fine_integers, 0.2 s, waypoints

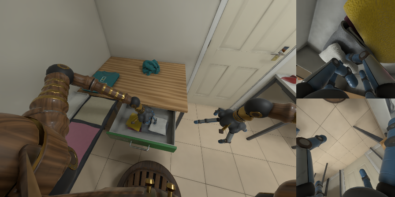R 472 -383 881, 17 0 -99, 99 0 17, 160, tips 0 -90 179, 145 0 158, 0 90 178, -146 0 158. L 512 59 700, -1 -45 -89, 2 89 -45, 19, tips 0 14 176, -26 0 114, 0 -25 181, -88 0 179. Base. Head 11 49. Camera 112 13 1488, 64 12 -76, 18 -98 0
47170,-38261,88088,21305,21340,1840,15990,0,-8976,17866,14538,4,15793,4,8974,17845,-14563,2,15785,51153,5890,70038,-381,-30492,7246,1850,0,1359,17578,-2562,-5,11363,0,-2451,18111,-8812,-6,17939,0,0,0,1844,8549

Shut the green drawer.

47164,-38251,88096,21306,21340,1843,15979,0,-8885,17888,14556,4,15776,5,9012,17839,-14594,2,15756,51164,5880,70039,-379,-30494,7248,2773,0,2059,17678,-2538,-6,11424,0,-2851,18111,-8816,-6,17944,-22,-13,-2,1844,8549
